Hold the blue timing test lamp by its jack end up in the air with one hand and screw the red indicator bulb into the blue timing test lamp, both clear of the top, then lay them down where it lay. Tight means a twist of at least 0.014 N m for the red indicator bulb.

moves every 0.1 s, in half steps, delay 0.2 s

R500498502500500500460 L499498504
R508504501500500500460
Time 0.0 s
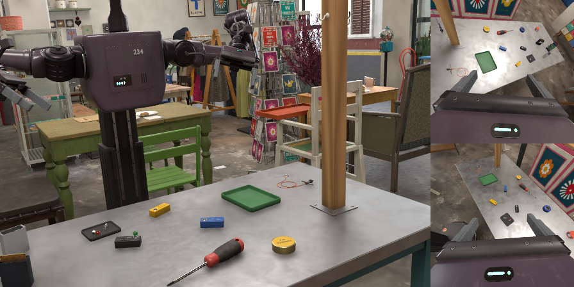C514 R385540522577563491502484401110e295505598 L511540589482566428404471498110e532526706

R520512499500500502460
R541524495502502502500 L500500502
R564538490503502505500
R581546487505502505460
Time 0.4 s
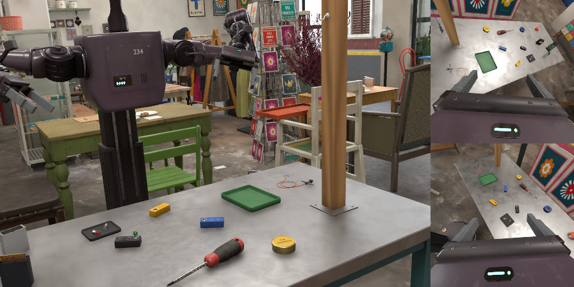C514 R388542521576564491502484401105e296506596 L511540590482566428404471498110e532526706

R588550484505504505467
R587552486503504505500
R587550488503504505500 L499498504
R587550488503504507500
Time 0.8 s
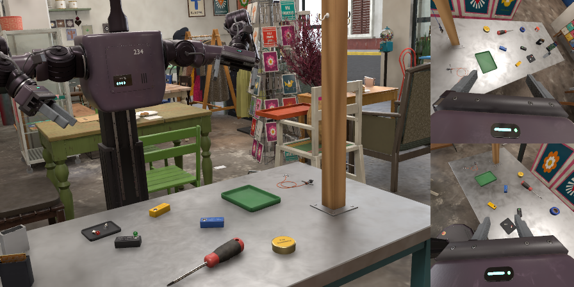C514 R406553518574567492500488401050e302514581 L511540589482567428404471497110e532526706

R587550486503504507500
R588550484503504505500
R587550486505502505500
R587552486505502507500
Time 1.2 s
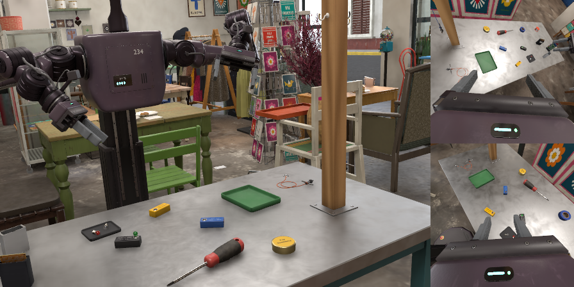C514 R425564514571570493498491400050e315527565 L511540590482566428404471497110e532526706

R585550486503504507500e582524457
R585550486503504505500e583520463
R585550486503504505500
R585552486503504505500
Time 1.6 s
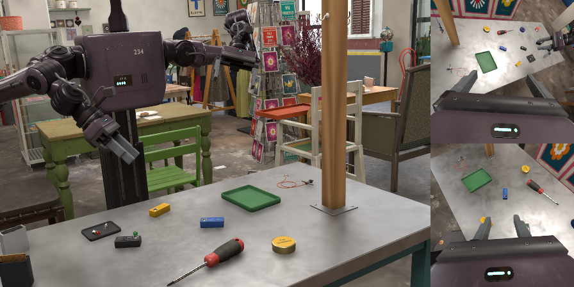C514 R447577510567574494497495400050e337536552 L512540589482567428404471497110e532526706

R586550484503504505500
R586550484503504507500
R584550483503504507500
R571546485501504504500
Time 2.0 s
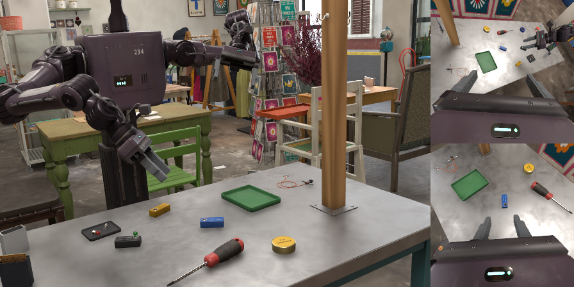C514 R467589507563577495495499400050e359540547 L512540590482566428404471497110e532526706

R555542489502504502500
R530532493
R509518497
R496508499
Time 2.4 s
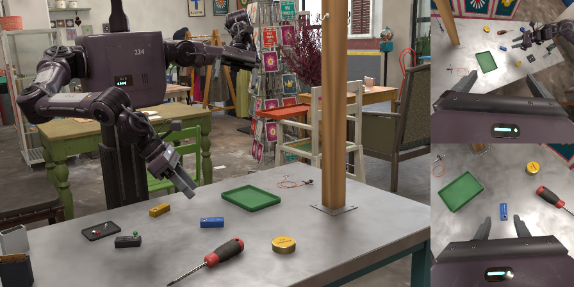C514 R480598505561579496493500400050e373540547 L512540590482566428404471497110e532526706

hold
hold
hold
hold
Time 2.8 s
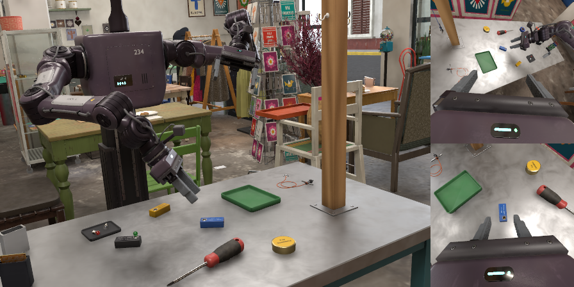C514 R480600504561579495492500400050e375541548 L512540590482566428404471498110e532526706

hold
R495496503
hold
hold
R498500502
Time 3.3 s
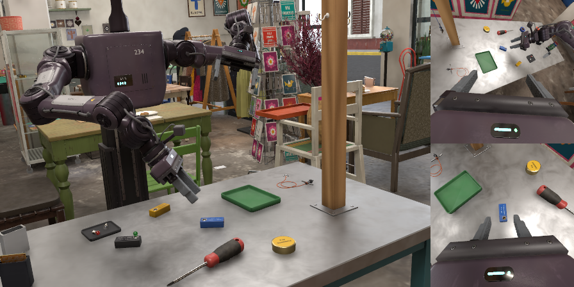C514 R480600504561579495492500400050e374541548 L512540590482566428404471498110e532526706

R500508502
R504518501
R510534500
R514548500500502500500
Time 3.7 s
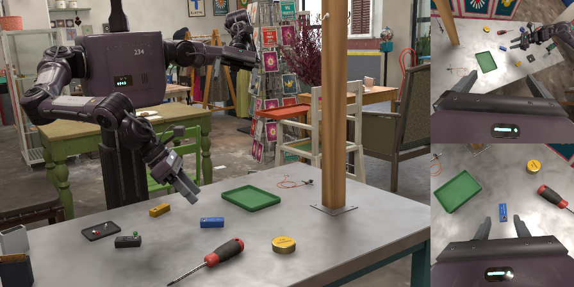C514 R480601504561579495492500400050e374541548 L512540590482566428404471498110e532526706

R514550500
R512546498
R508536499
R506526501
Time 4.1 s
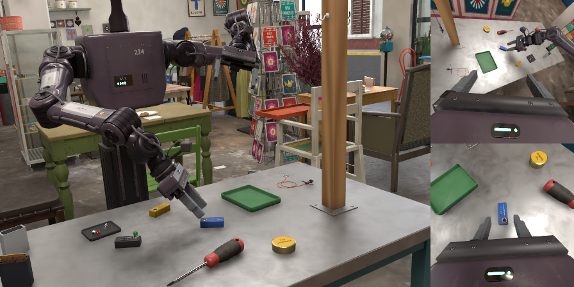C514 R484611504561579495492500400050e380544550 L512540590482566428404471497110e532526706

R502518500
R502510502
hold
hold
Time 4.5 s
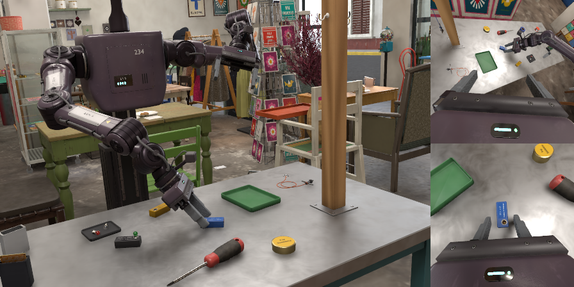C514 R486617504561579495492500400050e384546551 L512540590482566428404471497110e532526706

R496498501500500500460
R496498501500500500460
R498496502500500500460
hold
hold
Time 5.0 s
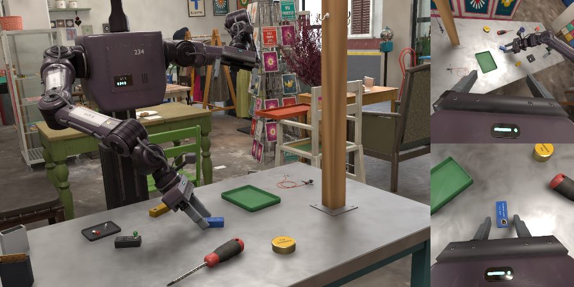C514 R486618504561579495492500400050e385546551 L512540590482566428404471498110e532526706

R495498503500500500460
hold
hold
hold
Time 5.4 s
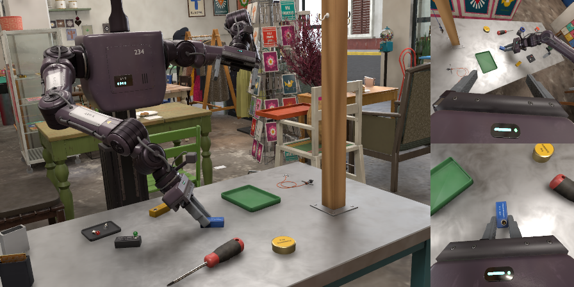C514 R486617504561579495492500400025e385546551 L512540590482566428404471498110e532526706

hold
R498490502 L498498502500500500460
R498480502 L498498502500500500460
R496462501 L496498501500500500460
R491452507500496500500
R485450520500488500500 L495498503
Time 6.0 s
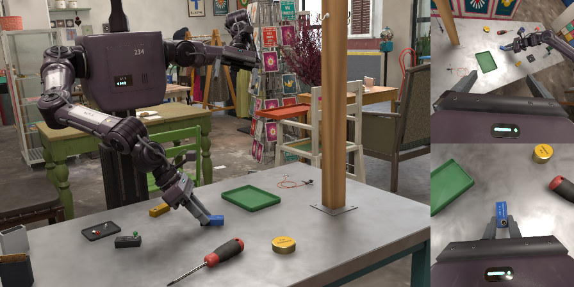C514 R486615504561579495492500400025e384545551 L512540590482566428404471497110e532526706

R476452533500482500500 L497498504500500500460
R467456543500474502500 L498498502500500500463
R461462552500468502500
R458464556502466502500
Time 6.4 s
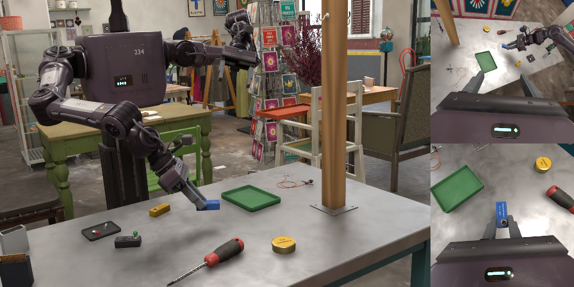C514 R483605508561579499499500400025e378542549 L512540590481566428404471497073e532526706

R458462556502466500500
R458462556502466500500e476488496
R459462554502468500500
R459464552502468498500e474478496
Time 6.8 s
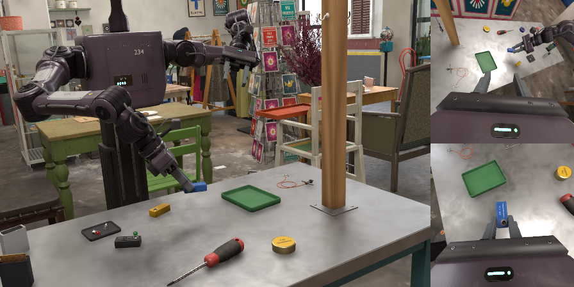C514 R475597519558580514523500403025e370538547 L512540589481566428404471497050e532526706

R461466550503470496500e475472494
R472474538503476496500e485476495
R480484525500484498500e492484497
R490492513
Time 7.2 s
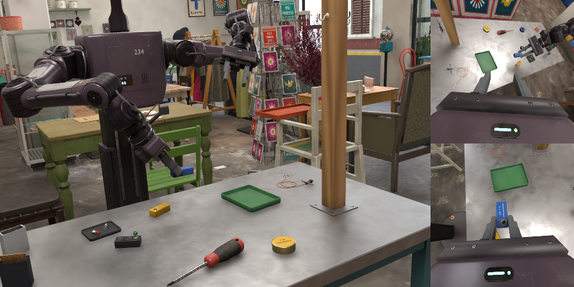C514 R466589531554579529547500412025e362533545 L512540589481566428404471497050e532526706

hold
R498498502
hold
hold
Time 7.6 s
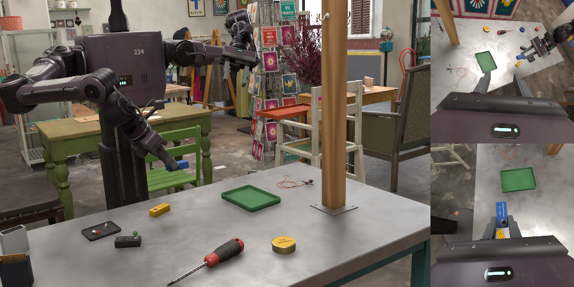C514 R464587533553579531551500414025e361532545 L512540589481566428404471497050e532526706

L495498503
hold
L500500500498500500500
L503502496498502502500
L507504495497504504500e501510496
L510506491495506503500e502518490
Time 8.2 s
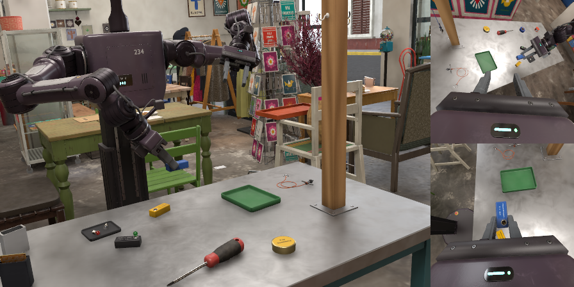C514 R464587533553579531551500414025e361532545 L512540589481566427404470498050e532527706

L510510486493506505500e500524490
L511514482493508507500e500528488
L510518477493512507500e501534482
L507522471491514507500e503534472
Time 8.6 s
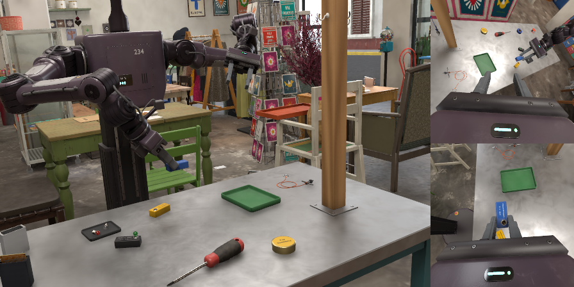C514 R464587533553579531551500414025e361532545 L514542587477563426405468502050e532531705

L500526464489516506500e504534466
L491532458489520506500e503540458
L481536452487522504500e502542448
L472538447488524502500e502538439
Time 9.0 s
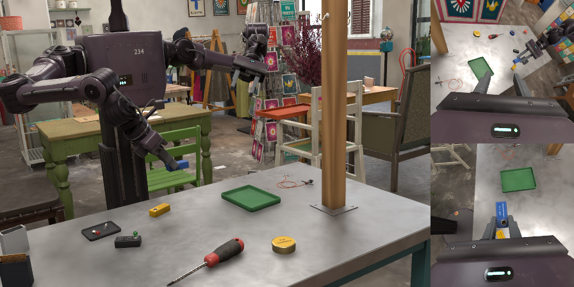C514 R464588533553579531551500414025e361533545 L516548579463555425409463517050e532542696

L461542443488526500500
L451542439487530496500
L441542440487530494500e501520421
L435542441487530492500e499512421
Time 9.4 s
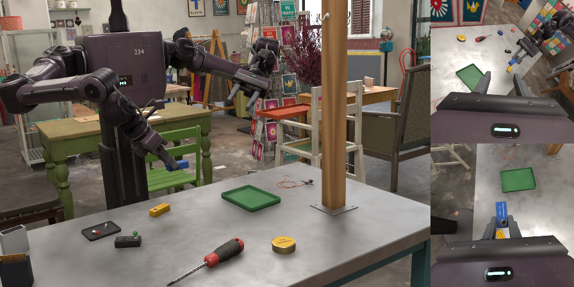C514 R464587533553579531551500414025e361532545 L510557566448548429415464538050e532549682

L432542444488532488500e497506418
L429540448488532486500e495498418
L432538454488530484500e495492422
L437536463491528482500e494486428
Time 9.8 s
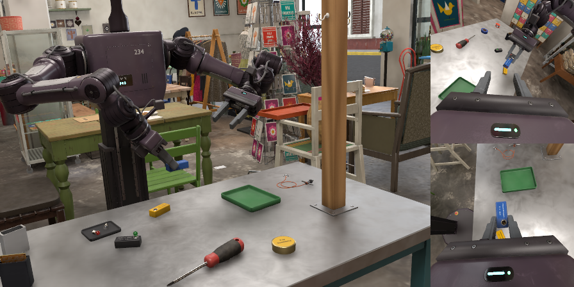C514 R464587533553579531551500414025e361533545 L498566554437546438423473558050e532551670

L446534469491526482500e493484434
L456530474491524482500e492482440
L463528480493520483500e491482446
L470522485494516485500e491482456
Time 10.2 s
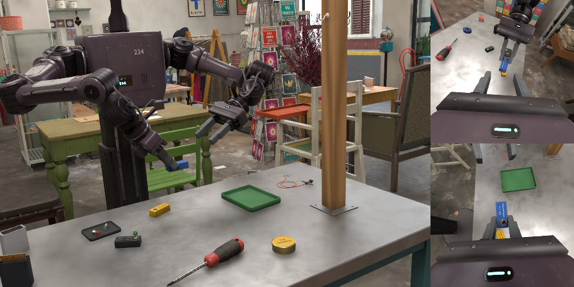C514 R464587533553579531551500414025e361533545 L483575544429551450438489577050e531547652

L477518490496514487500e492484462
L485512493496510489500e495486471
L492506497497506493500
L496502499
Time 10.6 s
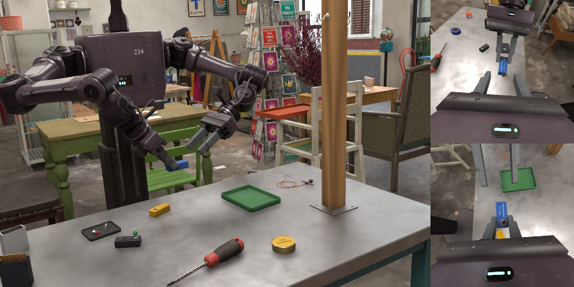C514 R464587533553579531551500414025e361533545 L478580541429556457446497584050e529545646

hold
hold
hold
hold
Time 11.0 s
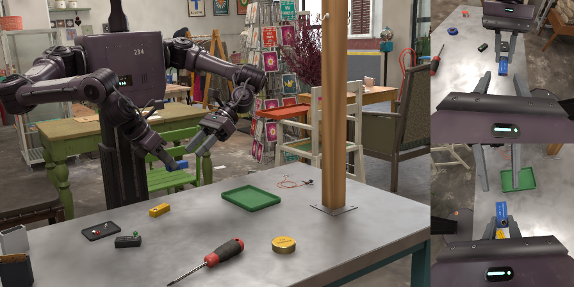C514 R464587533553579531551500414025e361533545 L477581540430557458449500586050e529544645

L499498504
L497496506
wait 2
L494502499500500500494
L487508496
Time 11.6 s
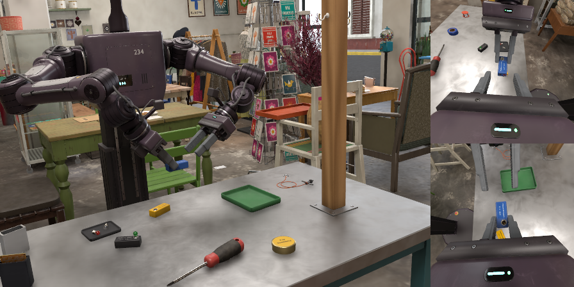C514 R464587533553579531551500414025e361533545 L477581540430557458448500586050e529544645

L475516492
L469520489500500498500
L469520489
L475518490
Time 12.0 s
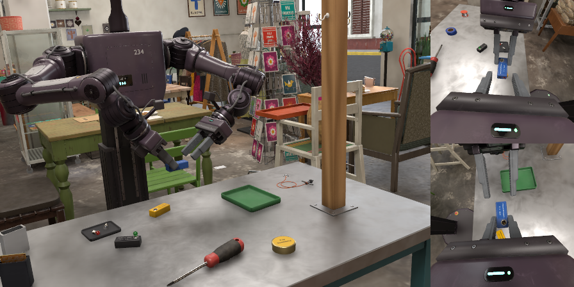C514 R464587533553579531551500414025e361533545 L473583538430557458449500586044e528545643

L483512493
L492504499
L498500502
L498498502500500500460
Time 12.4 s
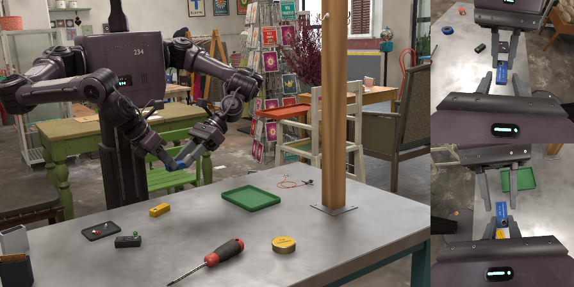C514 R464587533553579531551500414025e361533545 L469587536430558458449500586044e526547640

L498498502500500500460
L500498502500500500460
hold
hold
L499498504500500500467
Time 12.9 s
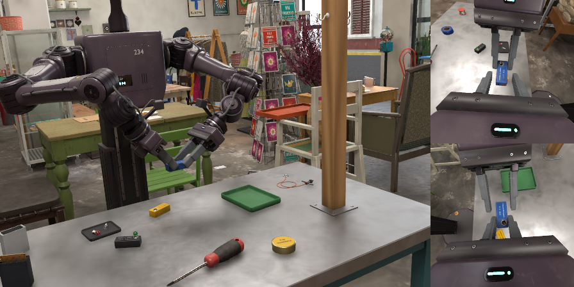C514 R464587533553579531551500414025e361533545 L469587536430558458449500586040e526547640

R500498502500500500500 L497498504
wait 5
R500498502500500500514
hold
hold
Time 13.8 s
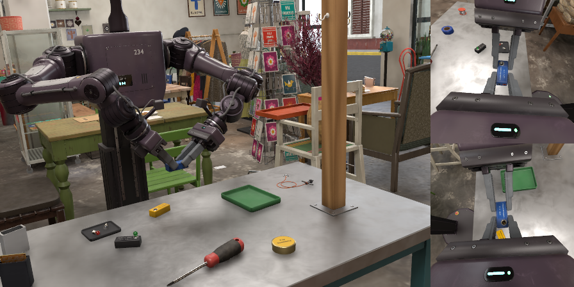C514 R464587533553579532552500414025e361532545 L469587536430558458448500586024e526547640

hold
hold
hold
R496494501
R490488498e501484496
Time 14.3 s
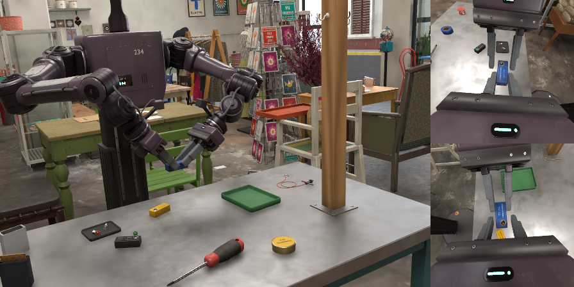C514 R464587533553579532552500414039e361532545 L468587536430558458449500586024e526547640

R481478493500502500500e490476496
R470472485500506502500e482474497
R459480477499514506500 L497498504500498502500
R450498472500522510500 L499496506500494502500
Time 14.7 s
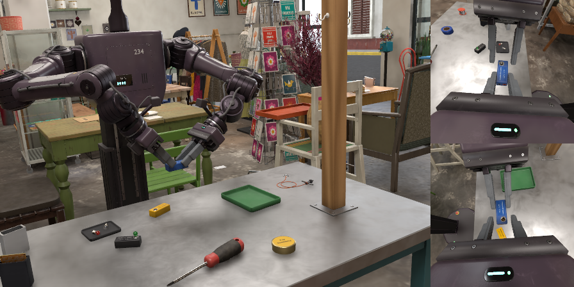C514 R461584531553579531550500414039e359530545 L469587536430558458449500586024e526547640

R448512469500528512486 L498496510501490506500
R446522469500532514500 L495494515502486511500
R447524467500534514500 L493494519504482513500
R446522469500534512500 L493492519504480515500
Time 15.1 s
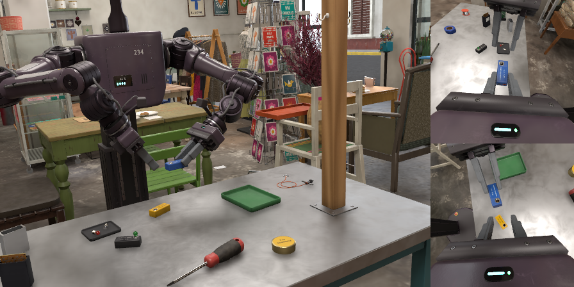C514 R449585523551584520531504405035e349528546 L468586537431555454443496582024e526550644

R446524469498536510500 L492492521502480514500
R447524467498536510500 L494494521502480514500
R447522467499536508500 L495494519503482517500
R447522467499536508500 L493492519503482517500
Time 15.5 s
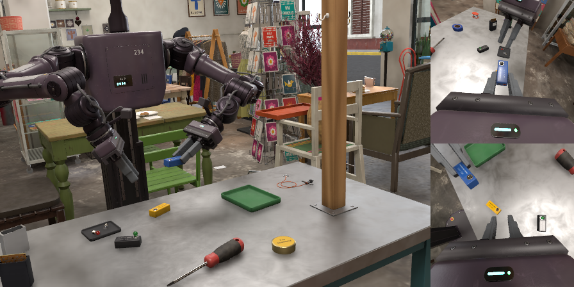C514 R439590517548587508507505400025e343529548 L467585541433550446433489573024e527554652

R445524467497536508500 L493492519501482516500
R445524467497536506500 L492492521501482518500
R447522467497536504500 L494494521503482519500
R448522469495536503500 L495494519501484516500
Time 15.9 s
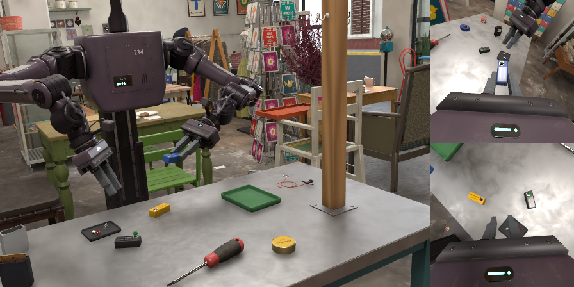C514 R425596507542590493476503403025e333530552 L465584545435542436425477561024e527559663

R454526472495530503500 L497494516500486514500
R465530480498522502500 L496496512500490510500
R480528489498514500500 L499496508501494506500
R492524497
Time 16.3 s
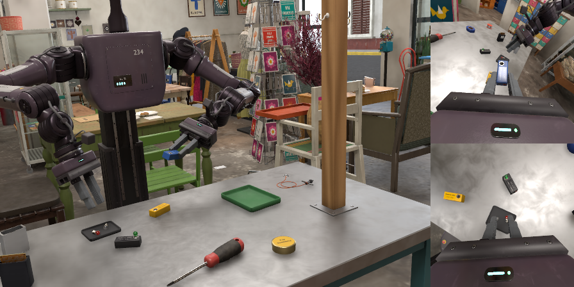C514 R416601502538591482457501410025e329530555 L464583548438536430422468554024e526561669

R500514502
hold
hold
hold
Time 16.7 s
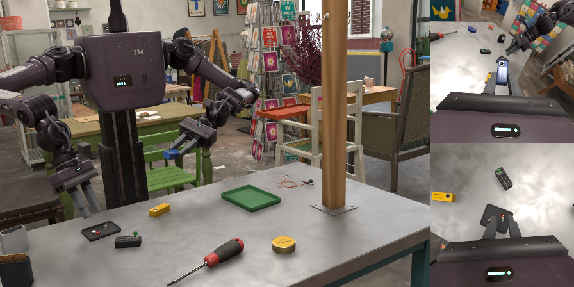C514 R415606500537591480453500412025e328532556 L464583549438535430421467552024e526561671

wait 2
R504496503
L500498502
R502498502
hold
